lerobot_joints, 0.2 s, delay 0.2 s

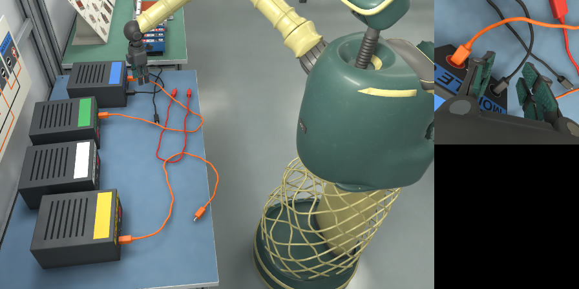R joints 136 50 21 90 -60 -62 -7, 763 -536 960, 1 -1 -100, -38 93 -1, 48. Torso joints 630. Camera 712 899 1978, -15 -68 -72, -98 19 2
{"j1.pos": 135.5, "j2.pos": 50.3, "j3.pos": 20.5, "j4.pos": 90.0, "j5.pos": -59.6, "j6.pos": -62.0, "j7.pos": -7.4, "grip.pos": 43, "t1.pos": 630.0}

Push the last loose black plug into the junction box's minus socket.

{"j1.pos": 135.0, "j2.pos": 50.3, "j3.pos": 23.6, "j4.pos": 94.1, "j5.pos": -61.9, "j6.pos": -62.2, "j7.pos": -18.7, "grip.pos": 43, "t1.pos": 630.0}
